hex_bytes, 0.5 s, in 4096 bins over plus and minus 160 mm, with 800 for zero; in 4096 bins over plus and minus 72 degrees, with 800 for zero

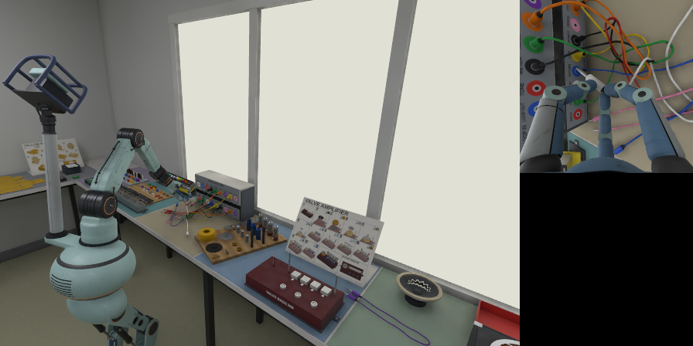R -453 741 1699, 68 73 7, -71 69 -14, 11, tips 0 -25 147, 9 0 143, -6 0 142. Base. Camera 857, 1 31 95, 100 -2 0

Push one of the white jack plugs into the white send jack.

693828AC08686EC4D8FFF800800800800800800800800800800800800
